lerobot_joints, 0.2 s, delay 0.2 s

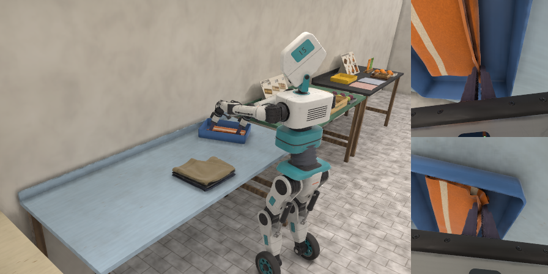R joints 83 2 -104 74 -116 62 40, 565 64 838, 40 11 -91, -62 76 -18, 10. L joints 80 10 -98 36 73 -59 -105, 726 194 838, 40 11 -91, -63 76 -18, 6. Torso joints 378. Base. Camera -1282 1609 1880, 75 -52 -41, -55 -83 3
{"right_j1.pos": 82.6, "right_j2.pos": 2.2, "right_j3.pos": -104.3, "right_j4.pos": 73.6, "right_j5.pos": -116.3, "right_j6.pos": 62.3, "right_j7.pos": 40.3, "right_grip.pos": 7, "left_j1.pos": 79.6, "left_j2.pos": 10.3, "left_j3.pos": -97.5, "left_j4.pos": 36.0, "left_j5.pos": 73.0, "left_j6.pos": -58.9, "left_j7.pos": -104.9, "left_grip.pos": 5, "t1.pos": 378.1, "forward.pos": 0.0, "left.pos": 0.0, "turn_left.pos": 0.0}

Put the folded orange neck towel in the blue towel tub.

{"right_j1.pos": 82.5, "right_j2.pos": 2.3, "right_j3.pos": -104.2, "right_j4.pos": 73.6, "right_j5.pos": -116.2, "right_j6.pos": 62.2, "right_j7.pos": 40.2, "right_grip.pos": 5, "left_j1.pos": 79.5, "left_j2.pos": 9.6, "left_j3.pos": -97.6, "left_j4.pos": 34.8, "left_j5.pos": 73.0, "left_j6.pos": -59.3, "left_j7.pos": -105.6, "left_grip.pos": 3, "t1.pos": 378.0, "forward.pos": -0.2, "left.pos": 0.0, "turn_left.pos": 0.0}
